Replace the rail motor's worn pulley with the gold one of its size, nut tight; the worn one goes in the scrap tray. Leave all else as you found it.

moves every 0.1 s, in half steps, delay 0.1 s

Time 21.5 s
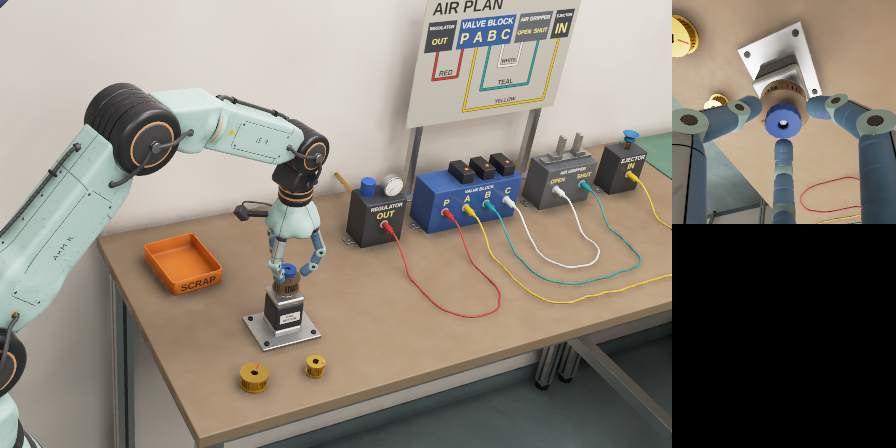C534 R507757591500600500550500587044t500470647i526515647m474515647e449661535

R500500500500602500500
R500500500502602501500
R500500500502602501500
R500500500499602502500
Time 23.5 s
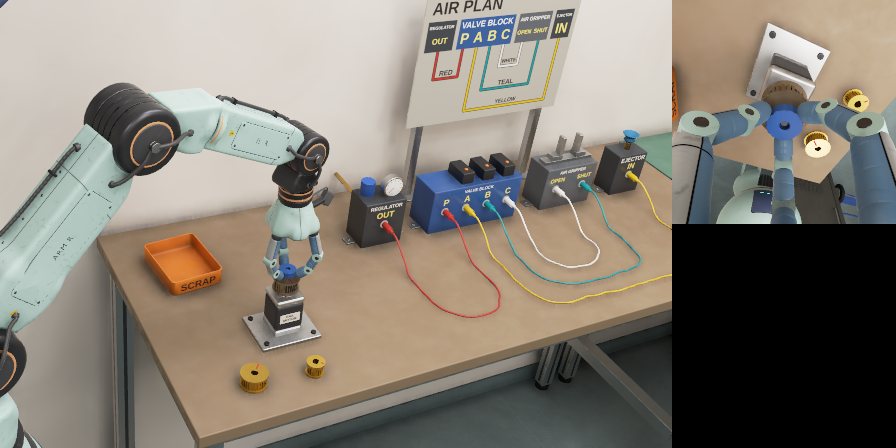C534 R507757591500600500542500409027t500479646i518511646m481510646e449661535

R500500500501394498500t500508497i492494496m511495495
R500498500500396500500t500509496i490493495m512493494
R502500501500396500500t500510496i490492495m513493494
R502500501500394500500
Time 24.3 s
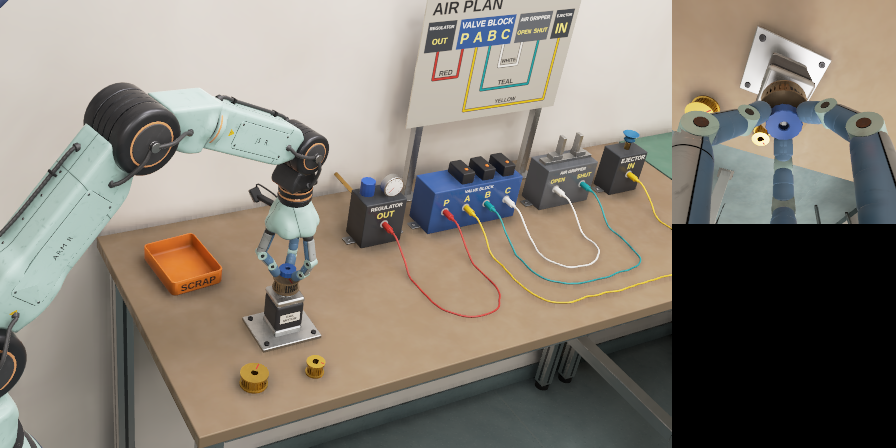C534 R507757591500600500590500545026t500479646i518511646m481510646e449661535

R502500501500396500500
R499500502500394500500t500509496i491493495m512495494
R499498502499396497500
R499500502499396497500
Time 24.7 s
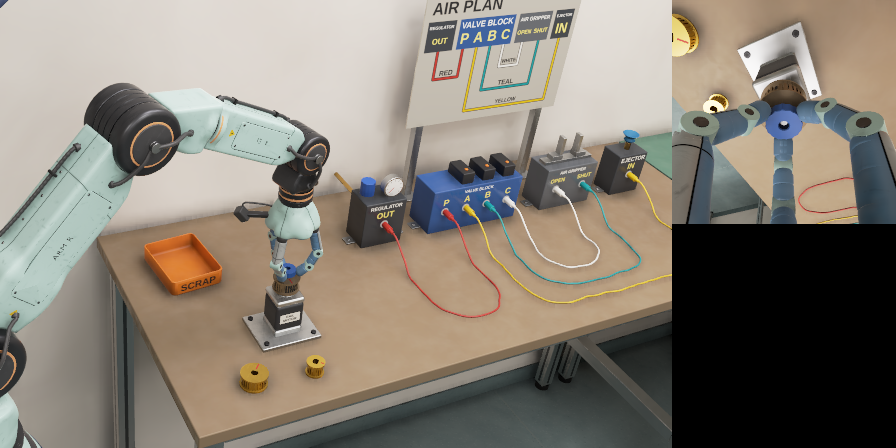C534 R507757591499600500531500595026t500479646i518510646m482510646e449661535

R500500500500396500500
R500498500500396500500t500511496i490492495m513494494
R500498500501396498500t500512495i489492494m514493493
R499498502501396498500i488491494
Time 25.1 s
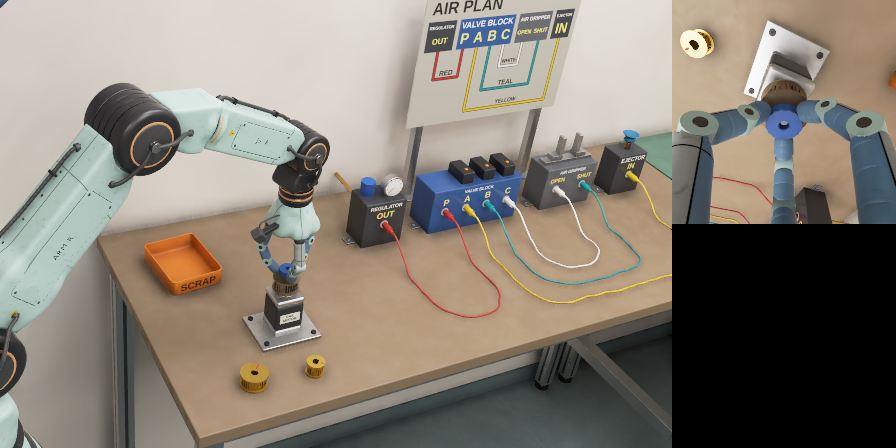C534 R507757591500600500454500589026t500479646i519510646m482510646e449661535

R499498502498396499500
R500500500498394499500
R500498500501396498500t500511495i489492494m513493494
R500498500501396498500
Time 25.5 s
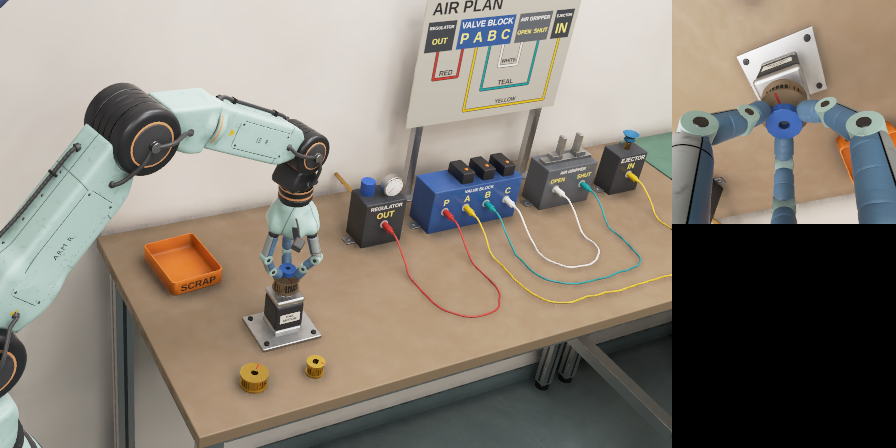C534 R507757591500600500402500519026t500479646i519510646m482510646e449661535

R500500500500402500500
R500498500500420500500
R500498500500444500500t500508497i492494496m509494496
R500500500500472500500t500503499i497498499m503498499
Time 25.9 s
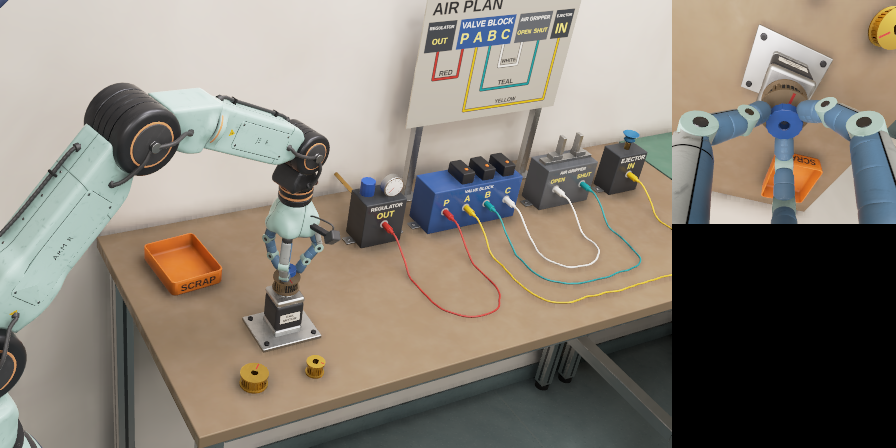C534 R507757591500600500411500455026t500479646i519510646m482510646e449661535

Rt500499500i501500500m499501500
Rt500497500i503501500m498502500
Rt500495500i504502500m496503500
Rt500493500i507504500m493504500
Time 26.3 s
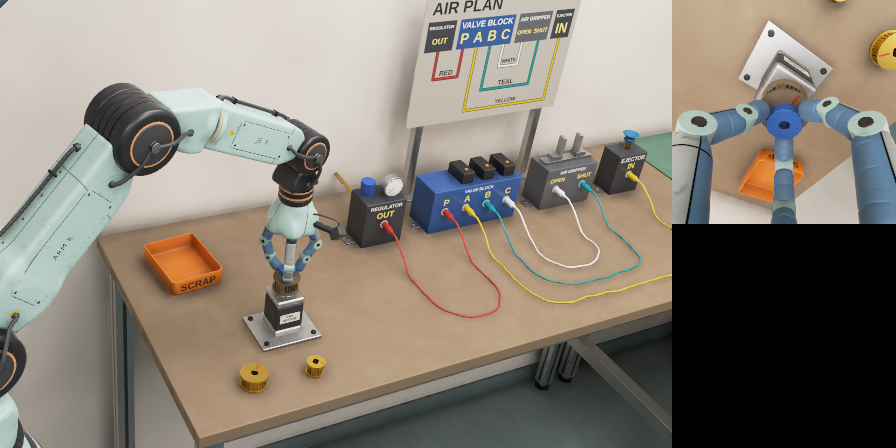C534 R507757591500600500415500448030t500477646i520511646m480511647e449661535

Rt500495500i504503500m495503500
hold
hold
hold
R500500500500518500500
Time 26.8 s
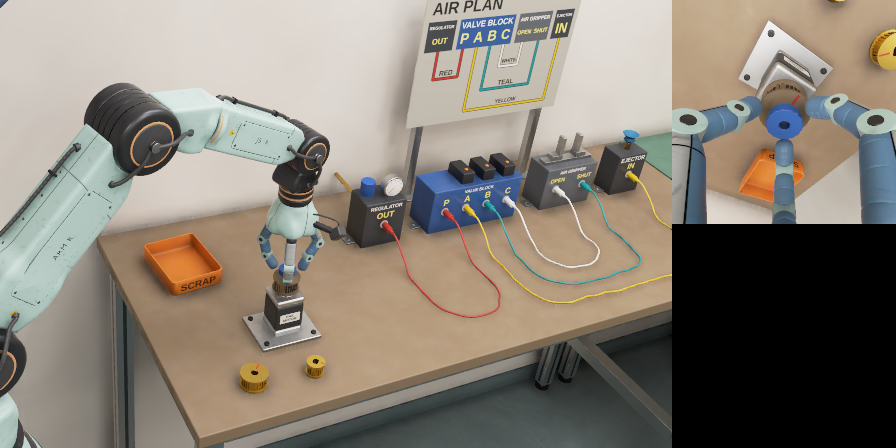C534 R507757591500600500414500448043t500471646i525515646m475515647e449661535

R500498500500542500500i501500501
R500498500500570500500
R500500500500592500500
R500500500500600500500
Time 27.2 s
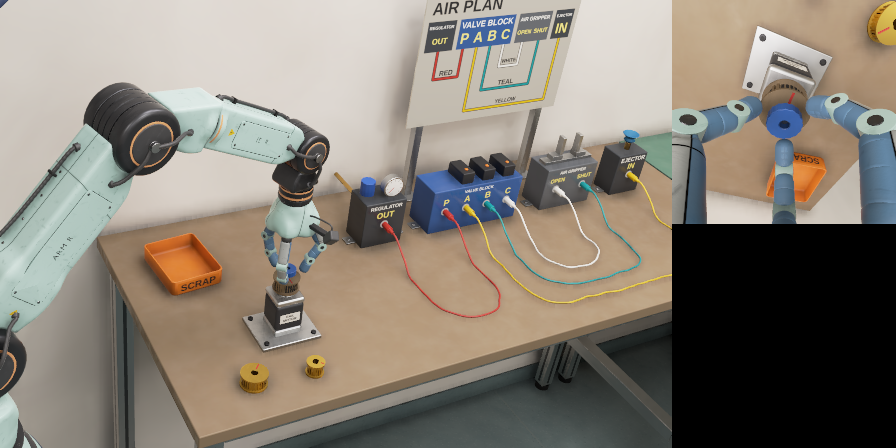C534 R507757591500600500401500485044t500470646i526515647m475515647e449661535

R500500500500604500500
R500500500502604501500
R500500500501600503500
R500500500499602502500
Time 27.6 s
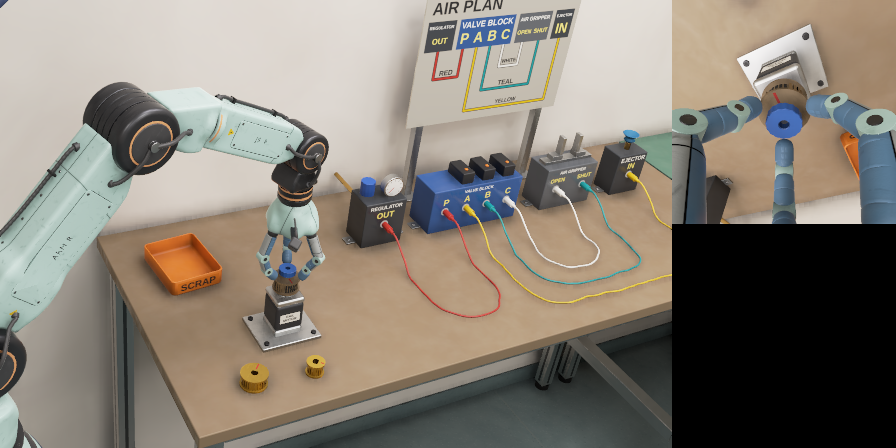C534 R507757591500600500414500551044t500470646i526515647m475515647e449661534

R500500500500602500500
R499500502502600501500
R500500500501602503500
R500500500499602502500
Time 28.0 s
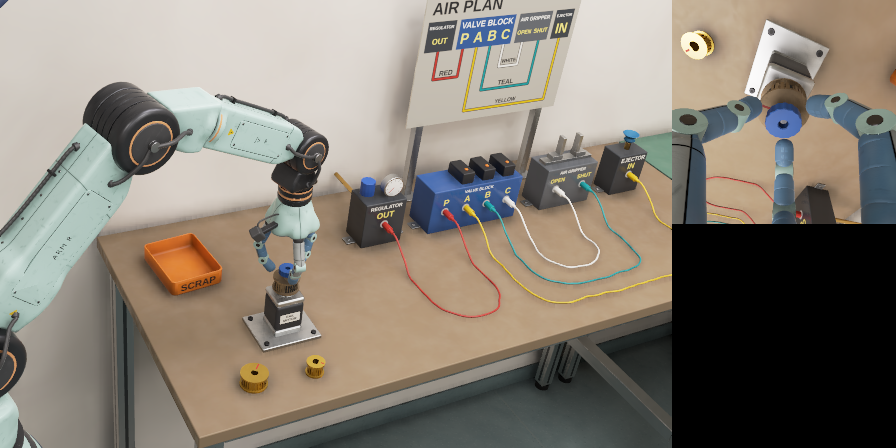C534 R507757591500600500475500597044t500470646i526515647m475515647e449661534

R500500500500602500500
R500500500500602500500
R500500500502602501500
R500500500502602501500
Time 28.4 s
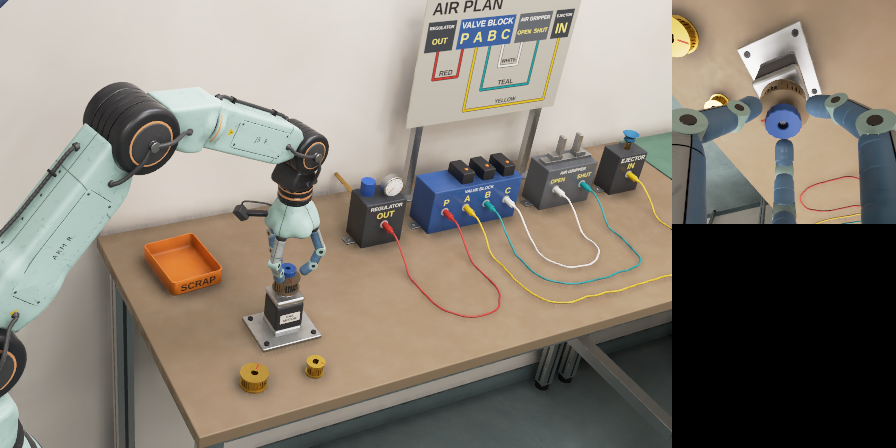C534 R507757591500600500550500587044t500470646i526515647m475515647e449661535

R500500500499604502500
R500500500499604502500
R500500500502602501500
R500500500502600501500
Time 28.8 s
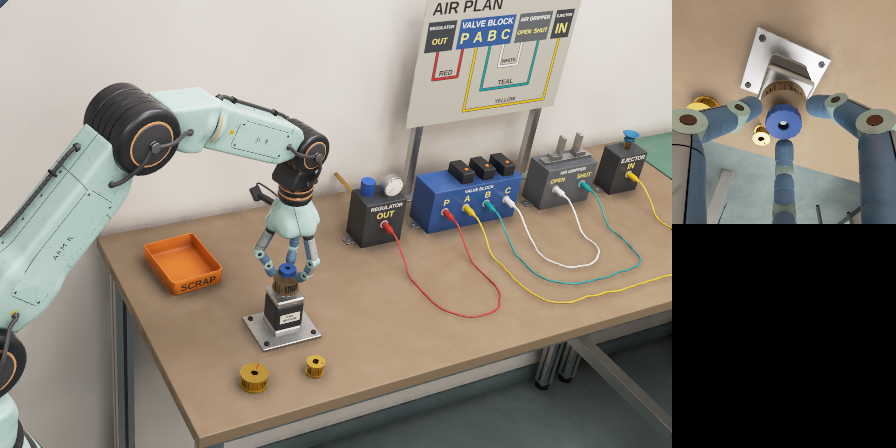C534 R507757591500600500597500525044t500470646i526515647m475515647e449661535

R500500500500600500500
R500500500500602500500
R500500500500602500500
R500500500502604501500
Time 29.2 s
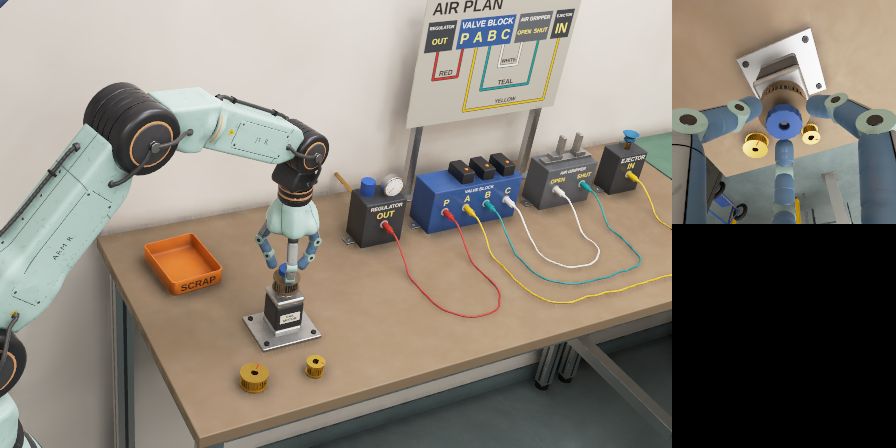C534 R507757591500600500587500451044t500470646i526515647m475515647e449661535

R500500500502600501500t500504500i495497500m504497500
R500500500499584502500
R500500500499560502500t500504500i495497500m504497500
R500500500500538500500t500504501i495498500m505497500
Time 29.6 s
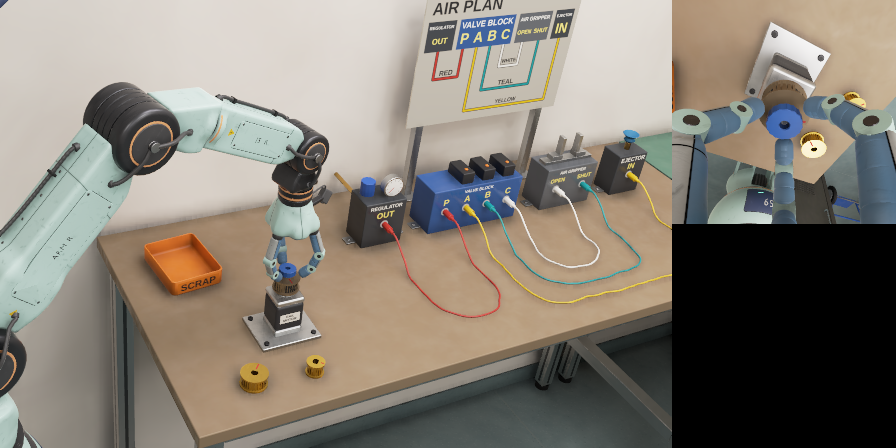C534 R507757591500600500533500406037t500473646i523513647m477513647e449661535

R500500500500520500500t500504501
R500500500500510500500t500503499i494497498m505497498
R500500500500502500500t500508496i488493494m511494495
R500500500500482500500t500506496i490494495m509494495
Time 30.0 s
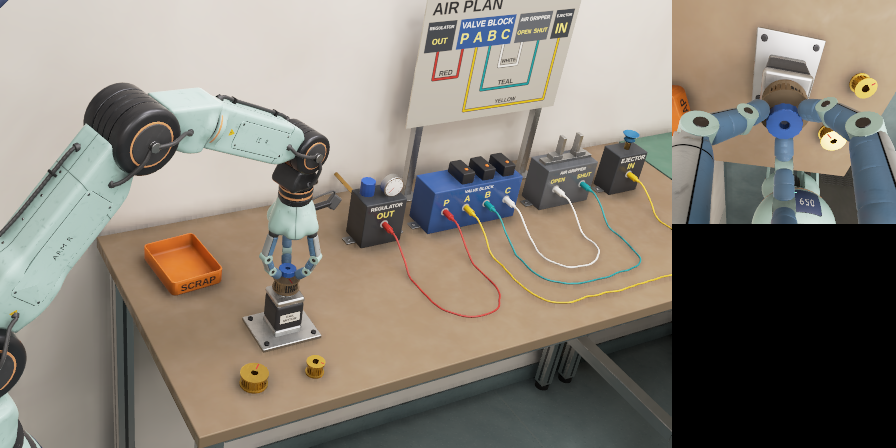C534 R507757591500600500513500401028t500478647i519511647m481511647e449661535

R500500500500458500500t500506497i490495495m509494495
R499500502501430498500t500509496i487492493m513493493
R499498502501406498500t500513495i483489491m518491491
R499498502500396500500t500515494i480487489m521490489
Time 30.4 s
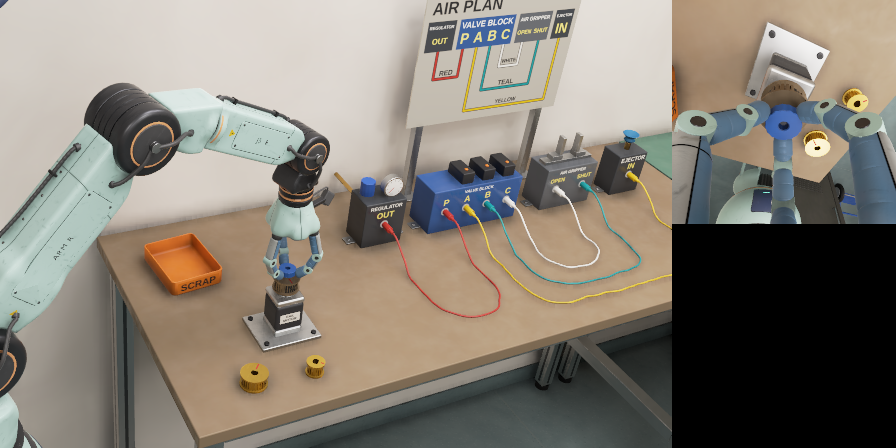C534 R507757591500600500542500409027t500478646i517511646m481510646e449661535

R500498500498396499500t500515493i480487488m521489488
R500498500501394498500t500514494i481488489m520489489
R500498500500394500500t500513494i483489490m519490490
R500498500500394500500t500512495m518491491
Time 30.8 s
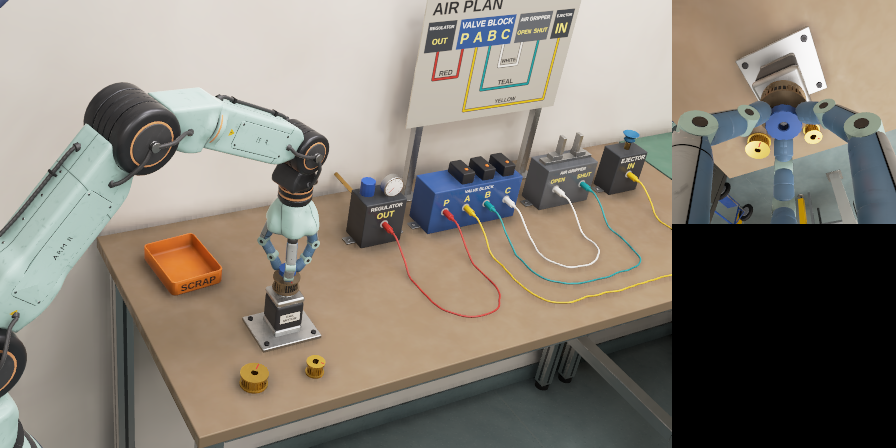C534 R507757591500600500594500466026t500479646i517510646m482510646e449661535

R500498500501396498500i484489491
R500498500501396498500t500511495i485490491m517491491
R500498500498396499500i485490492m517491492
R500498500498394499500m516492492
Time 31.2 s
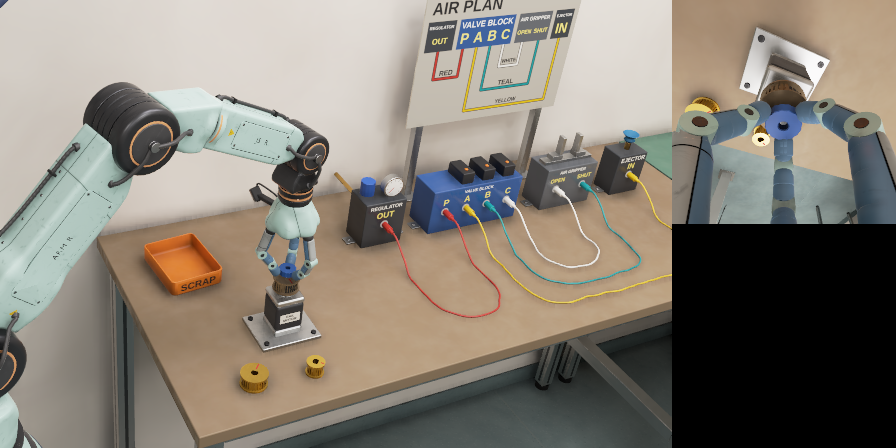C534 R507757591500600500586500552026t500479646i517510646m482510646e449661535

R500498500501392498500
R500498500501396498500
R500498500498396499500i485491492
R500498500498396499500t500511495
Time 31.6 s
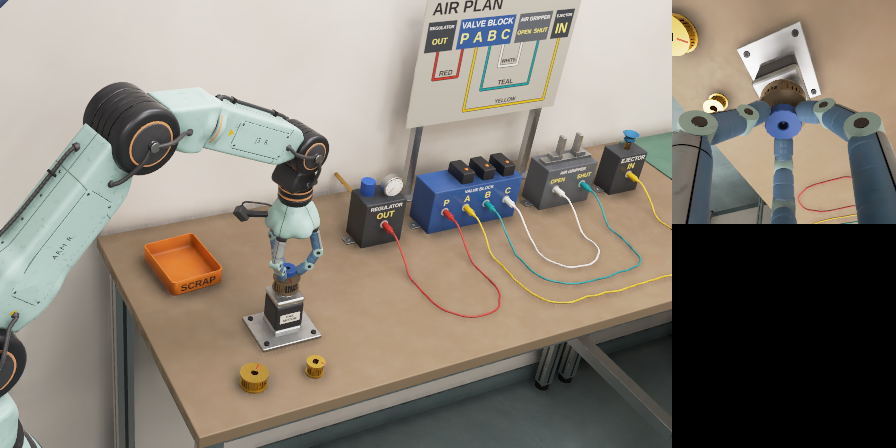C534 R507757591500600500532500595026t500478646i518510646m482510646e449661534

R500498500500396500500m515492492
R500498500501394498500i486491492
R502498501501394498500
R502498501500396500500
